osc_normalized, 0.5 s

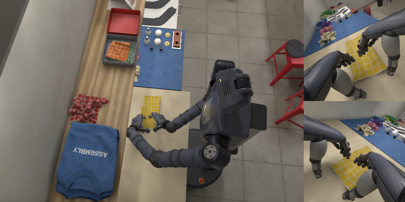R 404 -52 58, 32 12 -94, 52 -85 7, 86, tips 15 -4 124, 21 97 126, 3 97 126, -13 98 122, -27 96 107. L 468 -30 56, -25 -8 -96, -12 99 -5, 87, tips 15 4 124, 21 -98 126, 4 -97 125, -13 -98 121, -27 -96 106. Base. Camera 326 510 1784, 6 -39 -92, -98 -19 1

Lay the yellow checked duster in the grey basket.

[-0.002, -0.003, -0.002, 0.000, 0.000, 0.000, -0.80, 0.000, 0.000, 0.000, 0.000, 0.000, 0.000, 0.000, 0.000, 0.000, 0.000, 0.000, 0.000, 0.000, 0.000, 0.000, -0.003, -0.006, 0.001, 0.000, 0.000, 0.000, -0.80, 0.000, 0.000, 0.000, 0.000, 0.000, 0.000, 0.000, 0.000, 0.000, 0.000, 0.000, 0.000, 0.000, 0.000, 0.000, 0.046, -0.002, -0.124]
